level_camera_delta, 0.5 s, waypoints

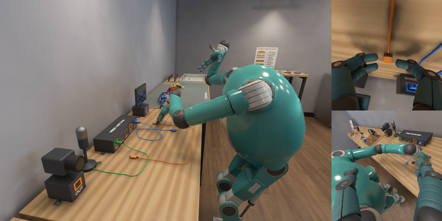R 275 119 1162, -54 50 -68, -58 37 73, 126, tips 0 -75 146, 12 74 147, -12 74 147. L -53 498 1148, -47 86 21, -24 11 -97, 34, tips 0 26 130, 12 -25 131, -12 -25 131. Base. Camera 518, 0 34 94, 100 0 0

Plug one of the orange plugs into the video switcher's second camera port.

R500500500 L496518502498501492500t500500500i500500500m500500500 B500500500
